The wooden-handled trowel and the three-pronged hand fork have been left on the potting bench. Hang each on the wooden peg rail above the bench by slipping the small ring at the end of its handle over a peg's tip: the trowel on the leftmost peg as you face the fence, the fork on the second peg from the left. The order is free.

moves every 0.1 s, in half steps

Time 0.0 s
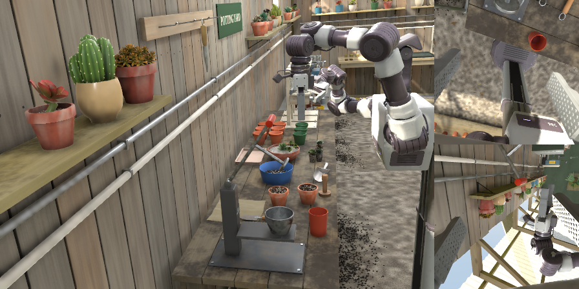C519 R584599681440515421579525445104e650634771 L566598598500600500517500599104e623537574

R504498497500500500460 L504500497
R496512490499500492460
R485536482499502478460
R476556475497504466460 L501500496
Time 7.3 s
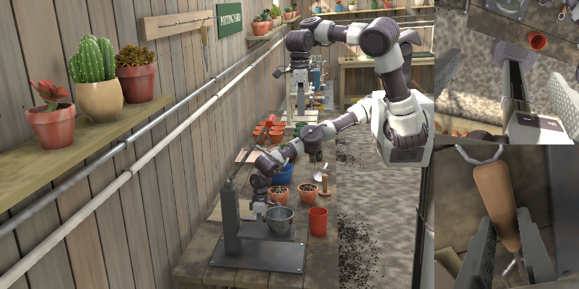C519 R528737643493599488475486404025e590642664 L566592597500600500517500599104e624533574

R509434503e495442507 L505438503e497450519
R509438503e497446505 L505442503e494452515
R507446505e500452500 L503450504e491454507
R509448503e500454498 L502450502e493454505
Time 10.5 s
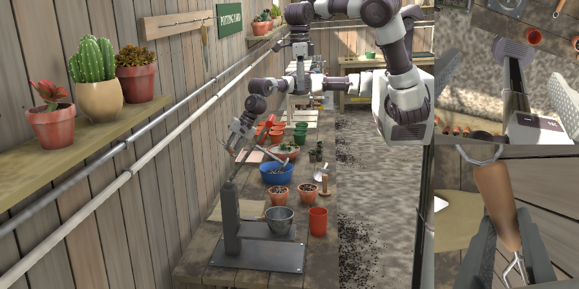C519 R499649663444583496418444488025e585589704 L566572597500600500517500599104e624512574

R480418527480534517500
R482418527478532518500
R484418527478532518500
R486418526478530518500
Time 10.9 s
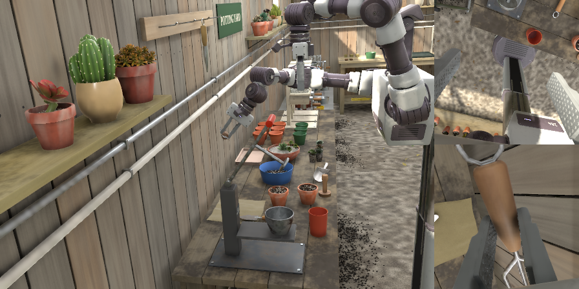C519 R495633668434575498425435514025e587584709 L566572598500600500517500599104e624511574

R486420528478530518500
R488418528477530520500
R488418526477530520500
R490418526475528520500
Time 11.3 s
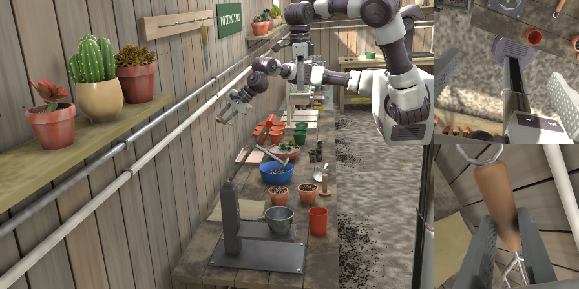C519 R492618674425566501439431539025e589580713 L566572598500600500517500599104e624512574

R490418526475526520500
R492420528473526520500
R492420526473524520500
R492418526473524520500e510482513
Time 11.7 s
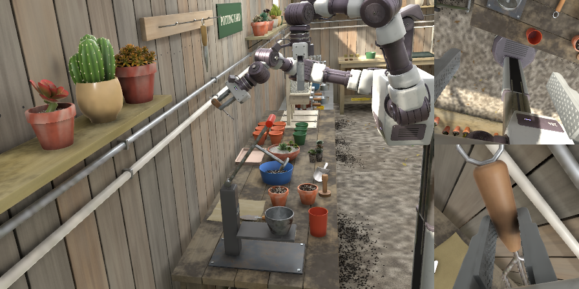C519 R489602679417556503457433561025e591577717 L566572598500600500517500599104e624512574

R492418526473522520500e510482513
R494418523471522523500e508490513
R496420525469520523500e502498512
R496420525469520523500
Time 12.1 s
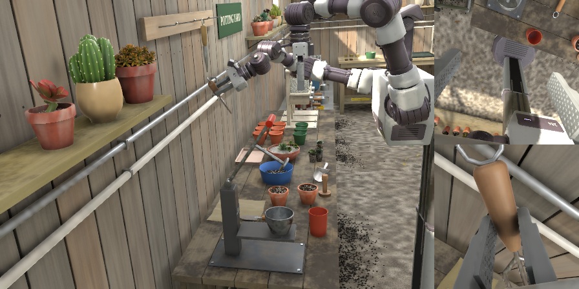C519 R487586684411544506476442578025e592574720 L566572598500600500517500599104e624512574

R496420525469518523500
R496420523469516523500
R498418525469516523500
R498418525467516523500
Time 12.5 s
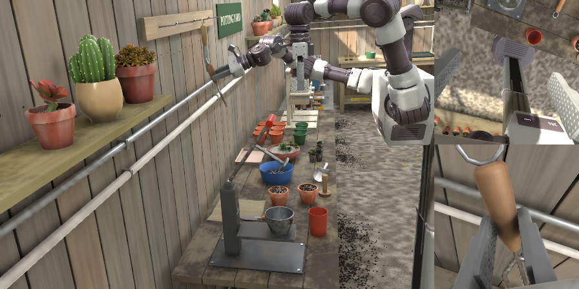C519 R486571689406532508494458591025e594573722 L566572598500600500517500599104e624512574

R498420525467514523500
R498418525468512525500
R499422522468510525500
R499422522468510525500
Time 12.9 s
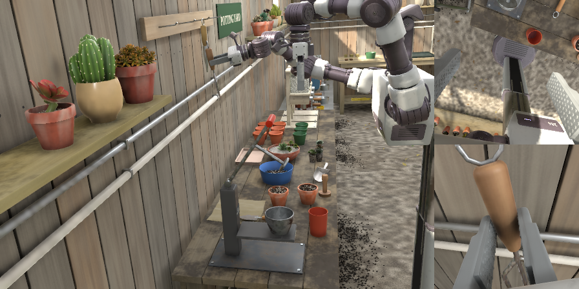C519 R485556693402519510507480598025e595573724 L566572598500600500517500599104e624512574

R499424522467508523500e507494507
R501432520473506520500
R502444516478504518500
R503468508488502512500
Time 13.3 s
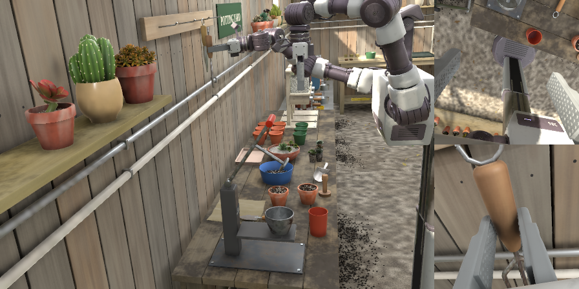C519 R484544697401508512512499599025e596572725 L566572598500600500517500599104e624512574

R504486501
hold
R504498497500500500500
hold
R500490498
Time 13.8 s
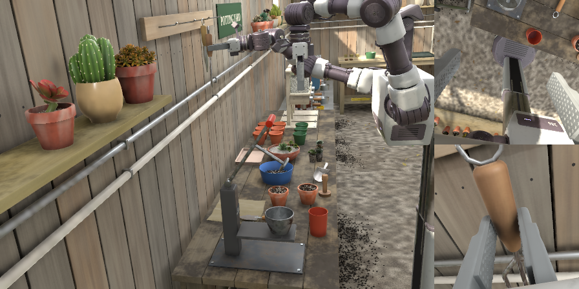C519 R484543697401507512512500599025e596572726 L566572598500600500517500599104e624512574

R490478500
R482466501
R478460501
R476460500
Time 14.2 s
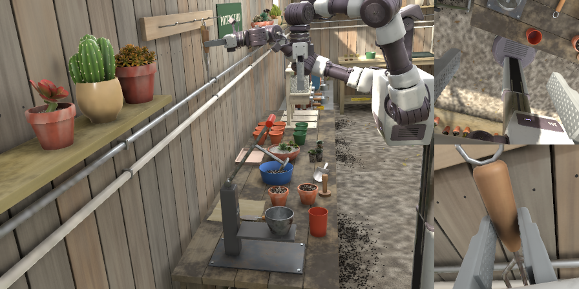C519 R480538698401507512512500599025e595568721 L566572598500600500517500599104e624512574

R474462502
R468470503
R465482508
R461496510
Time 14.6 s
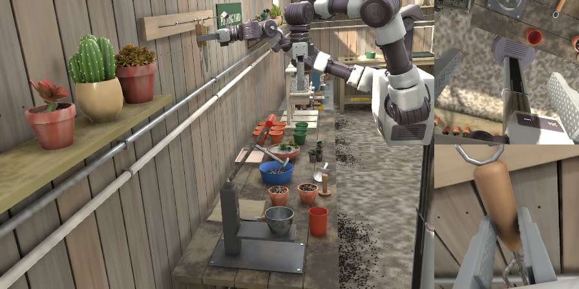C519 R473532698401507512512500599025e594562712 L566572598500600500517500599104e624512574

R463504512
R467510509
R475514508
R487514506
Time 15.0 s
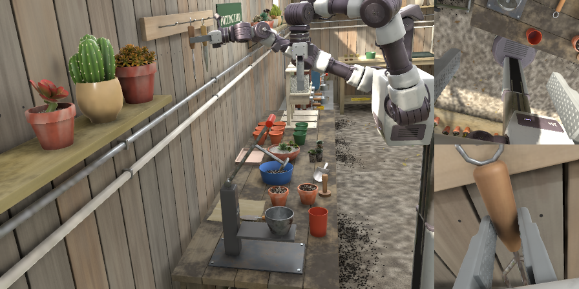C519 R465534701401507512512500599025e592559702 L565572598500600500517500599104e624512574

R496514503
R504514501
hold
hold
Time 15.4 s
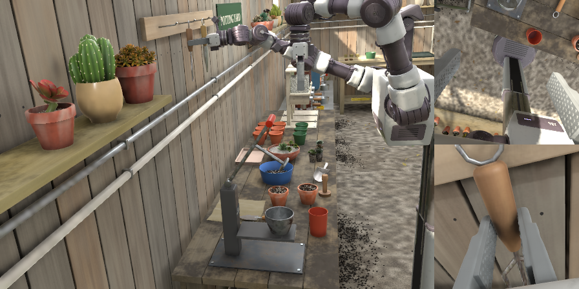C519 R464536701401507512512500599025e592560701 L566572597500600500517500599104e624512574

hold
R508500499
hold
hold
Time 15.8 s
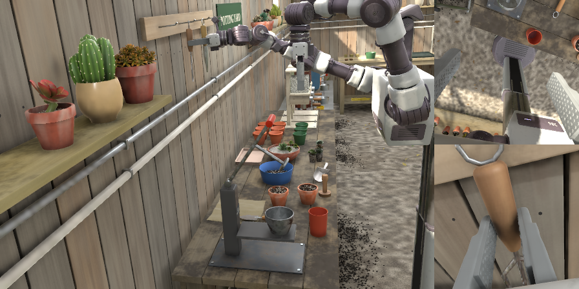C519 R463537701401507512512500599025e592560701 L566572598500600500517500599104e624512574

hold
hold
R508500501500500500527
hold
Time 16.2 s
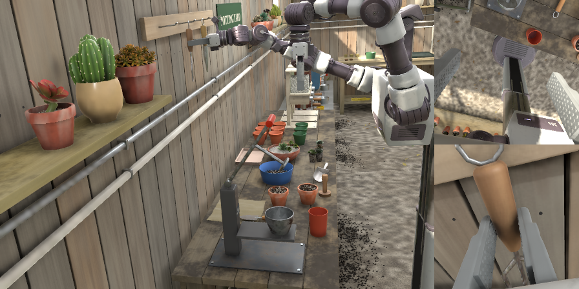C519 R463537701401507512512500599027e592560701 L566572598500600500517500599104e624512574

hold
hold
hold
hold
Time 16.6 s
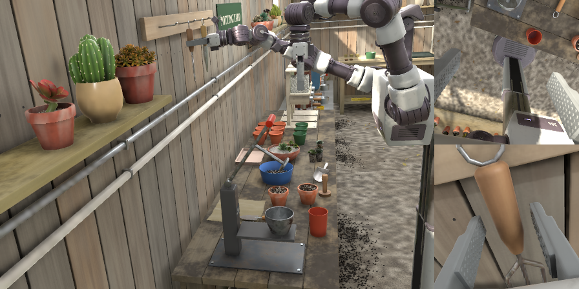C519 R463536701401507512512500599052e592560701 L566572598500600500517500599104e624512574

hold
hold
hold
hold
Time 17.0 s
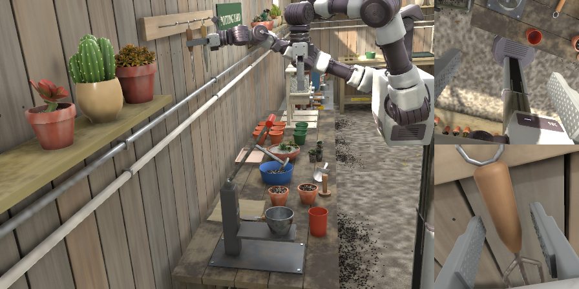C519 R463537701401507512512500599052e592560701 L566572598500600500517500599104e624512574

R528500496500500500540 L504510512499512504460
R548500495500500500540 L501520522499522508460
R570502495500500500540e514528591 L501526532500530512460e488508465
R588504492498500500540e522526586 L502528536498534512460
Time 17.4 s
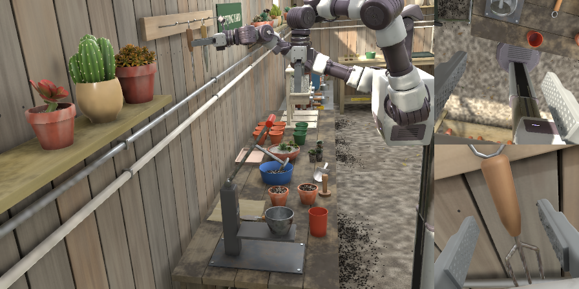C519 R472537700401507512512500599073e593564713 L565576602495600499531502595084e623513569

R604510490498500500535 L504532538496538513463
R604516490 L502536540496540513500
R592520490 L500536540496540513500
R575520488 L496538539496540513500
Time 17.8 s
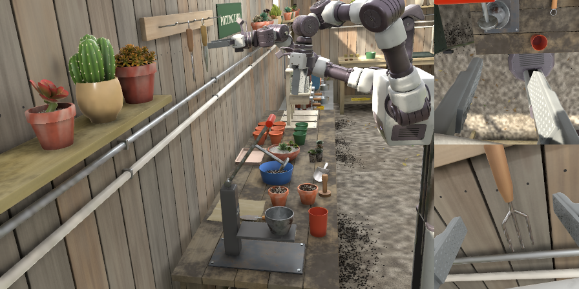C519 R491540698401506512512500599104e597571727 L565583610486599498555509583052e621514565

R557514491 L496540539494542513500e467514499
R533508493 L496542539494542511500e456520503
L498540539491540509500e459518508
L498540539491540509500
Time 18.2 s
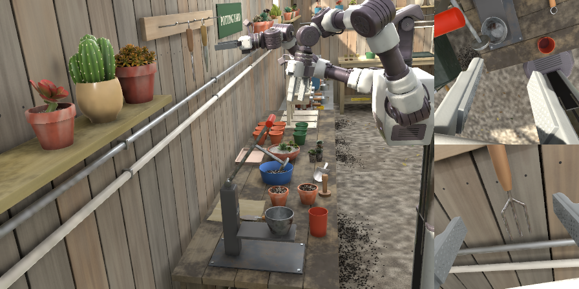C519 R496542697401507512512500599104e598573730 L564591618478598498575518564052e615517565

R504498499 L498540539491542509500
L500542538491542509500
L500542538489540508500
L498544539489540508500
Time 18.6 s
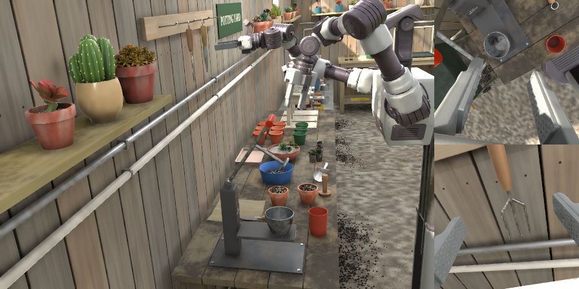C519 R496542697401507512512500599104e598573730 L563599624473596498587525543052e610518570

L496544537489540506500
L496548537489542506500e476512540
L496548537488542504500e476512542
L495548535488540504500
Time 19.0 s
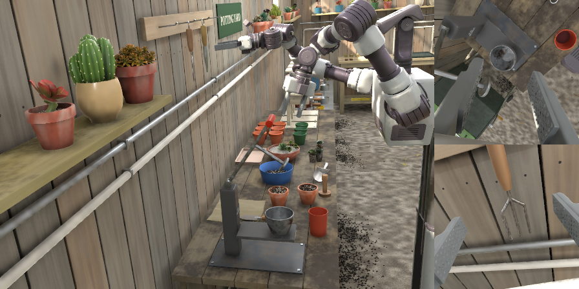C519 R496542697401507512512500599104e598573730 L561609633469595499594531511052e606520578

L495548535488540504500
L495552533488542504500
L493552531488542502500
L491554532486542500500
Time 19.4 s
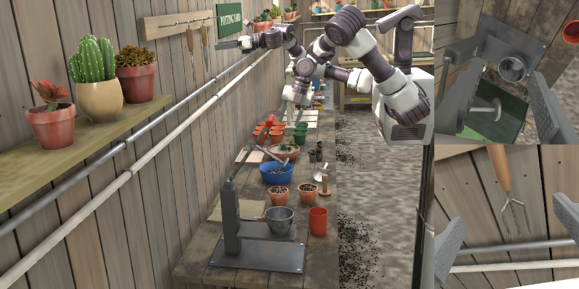C519 R496542697401507512512500599104e598573730 L560620640467594500593532482052e601524585

L491556532488540500500
L490556528488540500500e473528545
L488558526488540500500
L488558524488542500500
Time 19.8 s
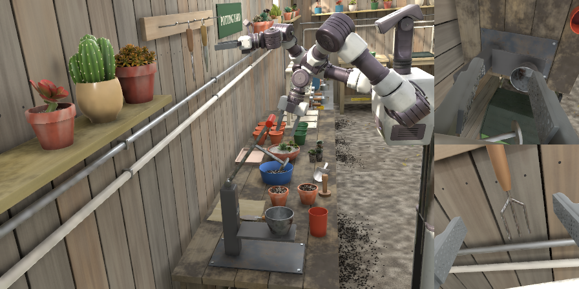C519 R496542698401507512512500599104e598573730 L557630645467595500586529458052e596529594

L487560522490542498500
L485560521491542495500
L485562519491540495500
L483562521491540495500
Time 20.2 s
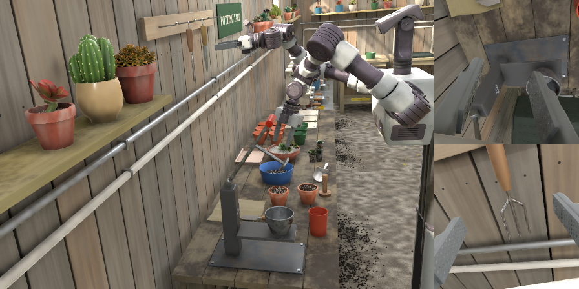C519 R496542698401507512512500599104e598573730 L554644651471596502568522431052e589537600

L485562521491542493500e459558521
L485562523491542493500e458562519
L485562523493542493500e457570513
L485562523494542491500e462570514
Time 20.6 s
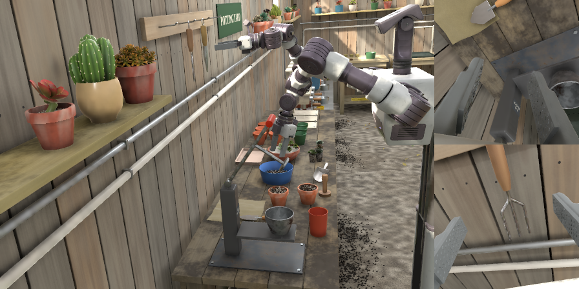C519 R496542698401507512512501599104e598573730 L550656656477597504547515413052e582548604

L485562521495542491500e461576510
L485562523496542488500e466576513
L485562523498540488500e473572518
L486562526498540488500e477574520
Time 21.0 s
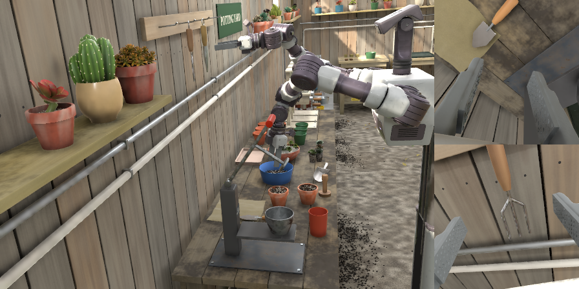C519 R496542698401507512512500599104e598573730 L547667660485599506525510404052e575562607

L488560524500540488500e479576521
L488562526502542486500e481584523
L486560526504540485500e488584528
L486560526504540485500e493594533
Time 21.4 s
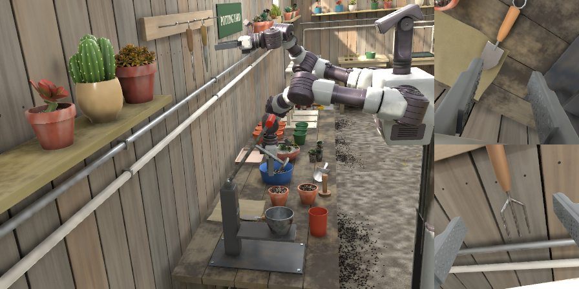C519 R496542698401507512512501599104e598573730 L543681666499600509496509400052e572576611

R503498495502500500500 L488558526506538485500e503596542
L490550524506534487500e507586547
L493538517504526489500e514566550
Re502498502 L497520509503514495500e513540534
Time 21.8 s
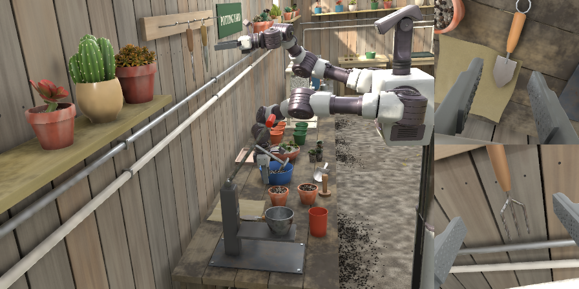C519 R496542698401507512512500599104e598573730 L541691671510599511476513404052e573592619

hold
hold
hold
hold
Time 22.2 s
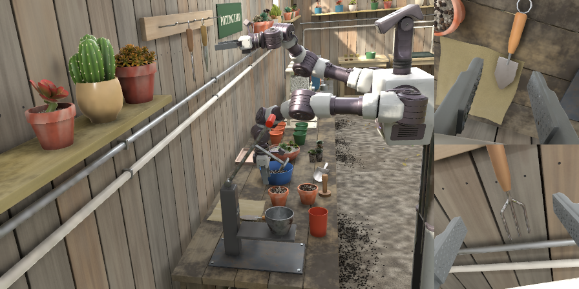C519 R496542698401507512512500599104e599572730 L541691671510599512475514404052e574593620

hold
hold
R503498493 L507496495
hold
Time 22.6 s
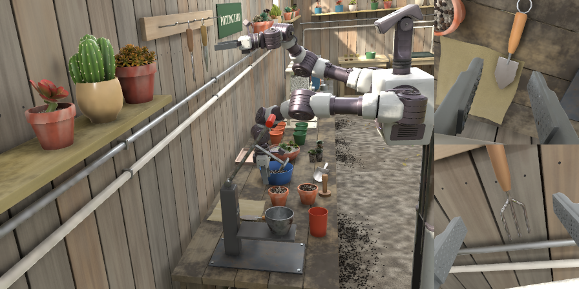C519 R496542698401507512512500599104e599572730 L541691671510599512475514404052e574593619

hold
L505498493
hold
hold
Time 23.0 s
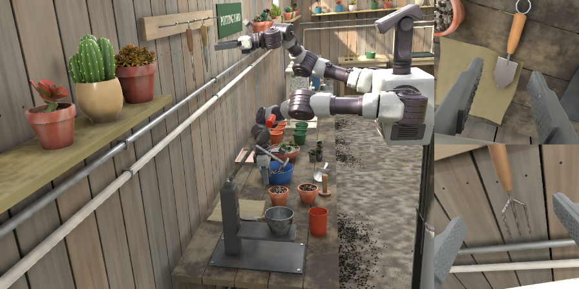C519 R496542697401507512512500599104e598572730 L541691671510599512475514404052e573593619

R504502497 L504502497
R504512497e500516500 L504510497e504520510
R503526495e500532500 L503526495e504536510
R503542495e498544500 L503542495e504550510
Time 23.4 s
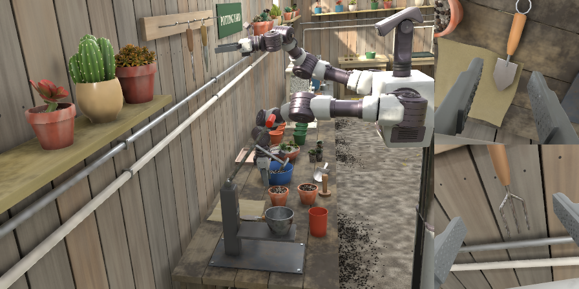C519 R496546697401507512512500599104e598575730 L541695671510599512475514404052e573596619

R503546495e498548502 L503548495e504552510
R504542497e500544502 L504542497e504548510
R504538497e500542500 L504538497e503546508
R505538495e500544498 L504538497e503548508
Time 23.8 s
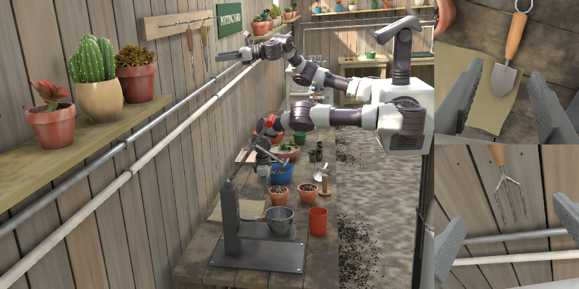C519 R496555697401507512512500599104e598583731 L541704671510599512475514404052e573604619

R505540495e498548498 L503542495e503550508
R503538493e498544498 L503538495e503548508
R503534495e500538498 L503532495e503542508
R503538495e500542500 L503536495e503546508
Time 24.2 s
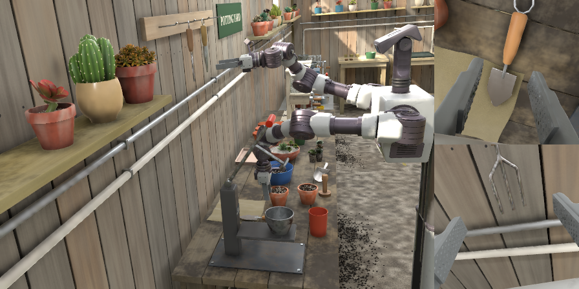C519 R496562697401507512512500599104e598591731 L541711671510599512475514404052e573612619

R506536497e500540500 L503536495e504544510
R503534495e500538498 L504534497e504542510
R503532495e500538498 L504534497e503542508
R503534495e500540498 L504534497e503544508
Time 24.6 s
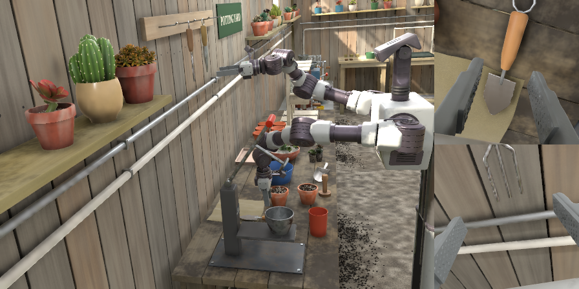C519 R496570697401507512512500599104e598598731 L541719671510599512475514404052e573619619

R503534495e500540498 L503534495e503544508
R503528495e499534496 L503526495e503538506
Re499522494 L503514495e503524504
hold
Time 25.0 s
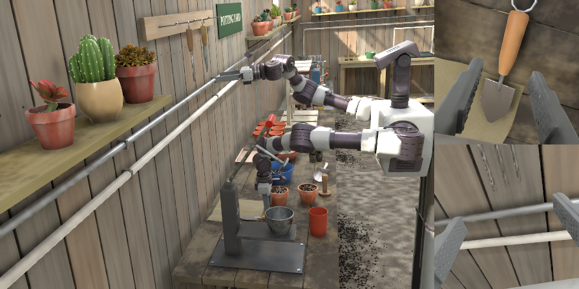C519 R496574697401507512512500599104e598605730 L541723671510599512475514404052e573625619

hold
L506498497
hold
hold
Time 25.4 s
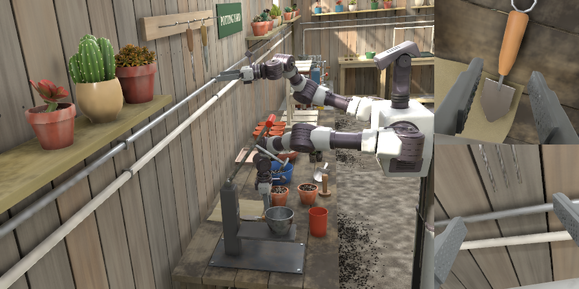C519 R496574697401507512512500599104e598604730 L541723671510599512475514404052e573625619

L502522500500500500488
R504500497 L502542502
L505558503500502500500
L505558503
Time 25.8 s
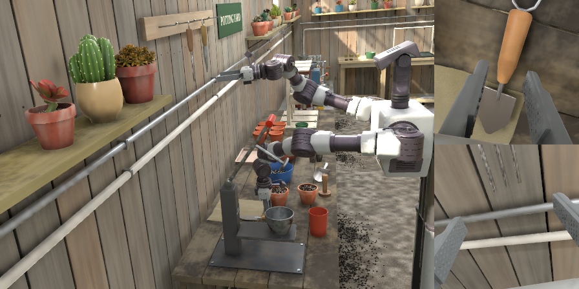C519 R496574697401507512512500599104e598605730 L541732672510599511475514404040e575631622

L507554503
L507548503
L506536501
L506528501
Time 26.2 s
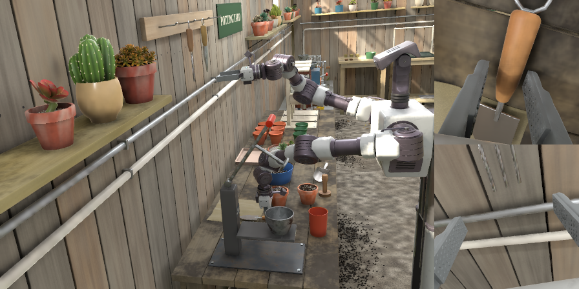C519 R496574697401507512512500599104e598605730 L542741673510599511475514404040e578640626

hold
L504504497
hold
hold
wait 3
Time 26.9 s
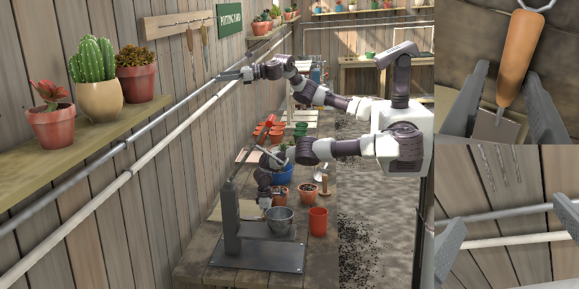C519 R496574697401507512512500599104e598605730 L542742673510599511474514404040e579642627

L507500493
hold
hold
hold
L505500493500500498460
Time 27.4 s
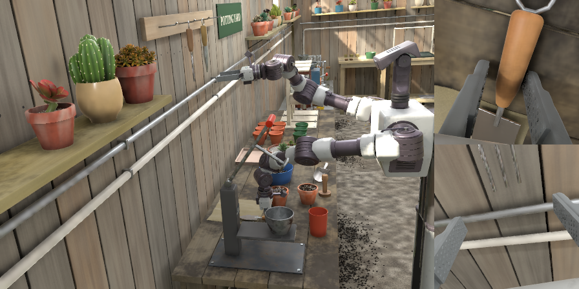C519 R496574697401507512512500599104e598605730 L542742673510599511474514404040e579641627

hold
hold
hold
hold
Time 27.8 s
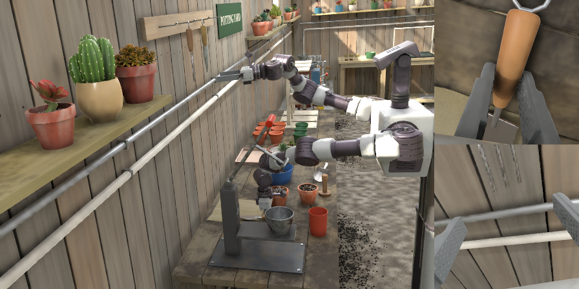C519 R496574697401507512512500599104e598605730 L542743673511599511474513404026e579642627

hold
hold
hold
hold
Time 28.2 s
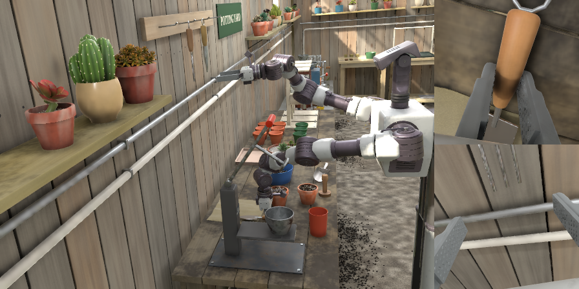C519 R496574697401507512512500599104e598605730 L542743673511599511474514404025e579642627

hold
hold
hold
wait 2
L506494497
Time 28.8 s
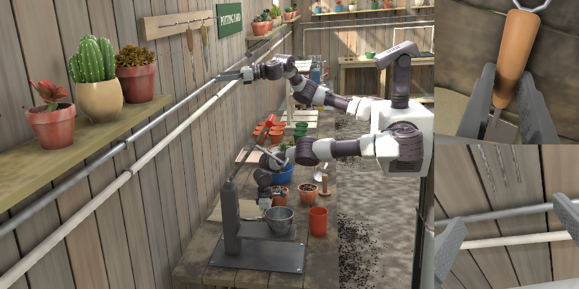C519 R496574697401507512512500599104e598605730 L542743673511599511474514404025e579642627

hold
hold
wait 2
R503490495 L505490495
R503476495e500482500 L505476495e500482498
